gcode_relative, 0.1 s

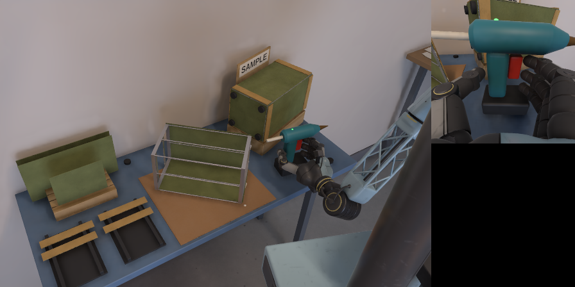R 685 -47 95, 98 17 -9, 17 -99 0, 68, tips 0 -47 176, 30 45 178, 0 45 178, -30 45 178. Base. Camera -243 426 986, 74 -16 -65, -19 -98 3

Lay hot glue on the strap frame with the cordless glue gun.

G91 G1 X0.5 Y0.0 Z-0.3 A0.0 B0.0 C0.0 S68.3
